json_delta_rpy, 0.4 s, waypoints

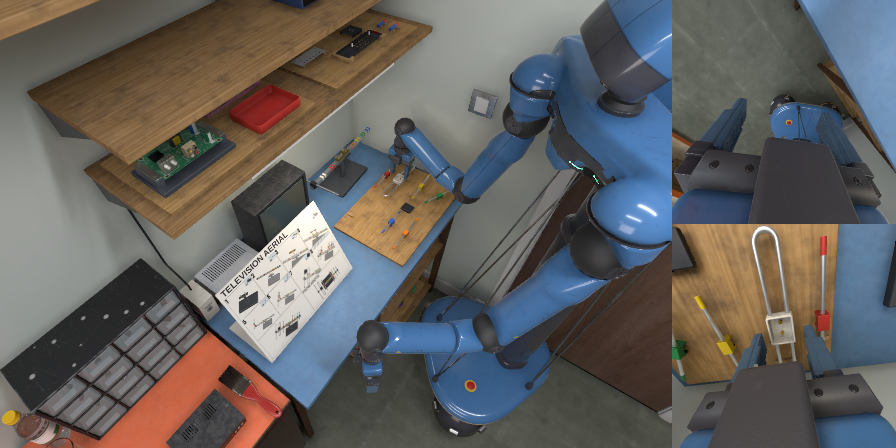R 327 -533 64, 0 0 -100, 78 -62 0, 52. L 528 260 76, 0 0 -100, 0 -100 0, 94. Base. Camera 591 642 1196, 1 -63 -77, -100 4 -4

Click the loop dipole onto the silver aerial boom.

{"right": {"position": {"x": -0.5, "y": 5.2, "z": -25.6}, "rotation": {"roll": 0.0, "pitch": 0.0, "yaw": -1.5}}, "left": {"position": {"x": 0.1, "y": 0.0, "z": 0.0}}, "base": {"forward": -0.1, "left": 0.0, "turn_left": 0.0}}
